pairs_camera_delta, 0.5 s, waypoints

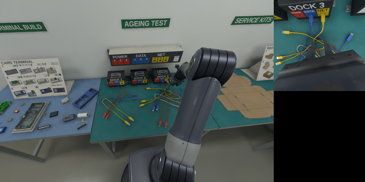R 269 -46 823, -13 38 92, 94 -26 24, 29. Base. Head -6 47. Camera 654, 0 -68 -73

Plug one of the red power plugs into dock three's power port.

position x=-19 y=+59 z=-52 rotation rx=-0.7 ry=-23.8 rz=-25.5 | base forward=+0 left=+0 turn_left=+0.0
